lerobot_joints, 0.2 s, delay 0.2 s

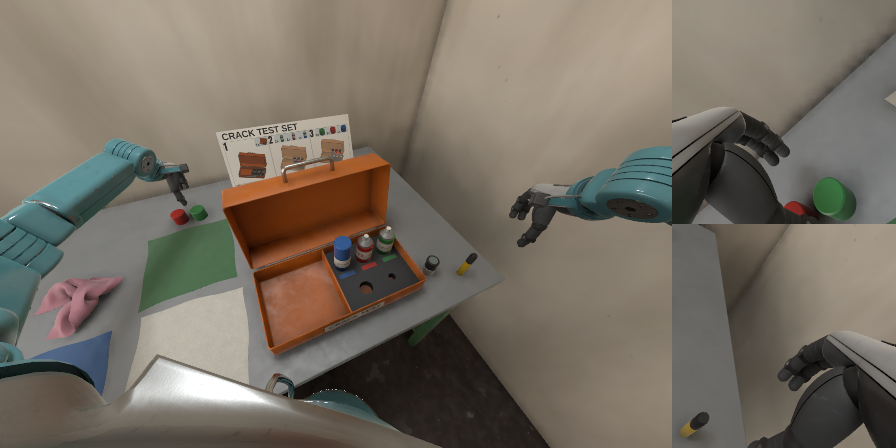R joints 110 59 -111 112 -121 63 -110, 529 -285 1043, 0 0 -100, 99 -12 0, 66, tips 15 6 124, 21 87 126, 4 88 125. L joints 46 63 -35 64 46 -56 37, 537 623 937, 2 1 -100, -79 -62 -2, 68, tips 15 -5 124, 21 -88 126, 4 -89 125. Torso joints 352. Base. Head 14 49. Camera 129 19 1406, 64 16 -75, 25 -97 0
{"right_j1.pos": 109.6, "right_j2.pos": 58.7, "right_j3.pos": -110.7, "right_j4.pos": 111.7, "right_j5.pos": -121.4, "right_j6.pos": 62.7, "right_j7.pos": -109.8, "right_grip.pos": 69, "right_thumb_x.pos": 14.8, "right_thumb_y.pos": 5.9, "right_thumb_z.pos": 124.3, "right_index_x.pos": 21.5, "right_index_y.pos": 87.2, "right_index_z.pos": 125.5, "right_middle_x.pos": 3.9, "right_middle_y.pos": 87.5, "right_middle_z.pos": 125.4, "left_j1.pos": 45.6, "left_j2.pos": 62.5, "left_j3.pos": -35.4, "left_j4.pos": 64.0, "left_j5.pos": 46.3, "left_j6.pos": -55.6, "left_j7.pos": 36.6, "left_grip.pos": 71, "left_thumb_x.pos": 15.1, "left_thumb_y.pos": -5.4, "left_thumb_z.pos": 124.1, "left_index_x.pos": 21.0, "left_index_y.pos": -88.1, "left_index_z.pos": 125.7, "left_middle_x.pos": 4.2, "left_middle_y.pos": -88.7, "left_middle_z.pos": 125.3, "t1.pos": 352.5, "forward.pos": 0.0, "left.pos": 0.0, "turn_left.pos": 0.0, "pan.pos": 14.3, "tilt.pos": 48.6}

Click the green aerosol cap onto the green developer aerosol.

{"right_j1.pos": 109.6, "right_j2.pos": 58.8, "right_j3.pos": -110.7, "right_j4.pos": 111.8, "right_j5.pos": -121.4, "right_j6.pos": 62.7, "right_j7.pos": -109.8, "right_grip.pos": 70, "right_thumb_x.pos": 14.7, "right_thumb_y.pos": 6.1, "right_thumb_z.pos": 124.3, "right_index_x.pos": 21.5, "right_index_y.pos": 86.9, "right_index_z.pos": 125.5, "right_middle_x.pos": 3.9, "right_middle_y.pos": 87.7, "right_middle_z.pos": 125.5, "left_j1.pos": 45.2, "left_j2.pos": 56.8, "left_j3.pos": -36.2, "left_j4.pos": 55.0, "left_j5.pos": 43.8, "left_j6.pos": -48.9, "left_j7.pos": 34.6, "left_grip.pos": 71, "left_thumb_x.pos": 15.3, "left_thumb_y.pos": -5.7, "left_thumb_z.pos": 123.9, "left_index_x.pos": 21.0, "left_index_y.pos": -88.5, "left_index_z.pos": 124.9, "left_middle_x.pos": 4.2, "left_middle_y.pos": -88.9, "left_middle_z.pos": 125.3, "t1.pos": 352.5, "forward.pos": 0.1, "left.pos": -0.2, "turn_left.pos": 0.0, "pan.pos": 14.3, "tilt.pos": 48.6}
